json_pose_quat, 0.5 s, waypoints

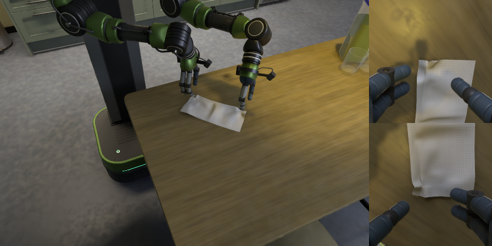R 381 217 816, 16 3 -99, 69 -72 9, 50, tips 0 -35 146, 12 32 147, -12 33 147. L 524 366 817, 15 -3 -99, 69 -72 13, 49, tips 0 34 145, 12 -32 147, -12 -33 147. Camera 1054 -79 1463, -60 24 -76, 37 93 -1
{"right": {"position": [0.381, 0.217, 0.816], "rotation": [0.018, 0.923, 0.376, 0.077], "gripper": 0.050, "thumb": [0.000, -0.035, 0.146], "index": [0.012, 0.032, 0.147], "middle": [-0.012, 0.033, 0.147]}, "left": {"position": [0.524, 0.366, 0.817], "rotation": [0.043, 0.924, 0.374, 0.065], "gripper": 0.049, "thumb": [0.000, 0.034, 0.145], "index": [0.012, -0.032, 0.147], "middle": [-0.012, -0.033, 0.147]}}

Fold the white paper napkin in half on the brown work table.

{"right": {"position": [0.363, 0.207, 0.885], "rotation": [0.053, 0.896, 0.363, 0.249], "gripper": 0.061, "thumb": [0.000, -0.040, 0.145], "index": [0.012, 0.038, 0.147], "middle": [-0.012, 0.038, 0.147]}, "left": {"position": [0.480, 0.384, 0.886], "rotation": [0.135, 0.897, 0.363, 0.216], "gripper": 0.060, "thumb": [0.000, 0.039, 0.145], "index": [0.012, -0.038, 0.147], "middle": [-0.012, -0.038, 0.147]}}
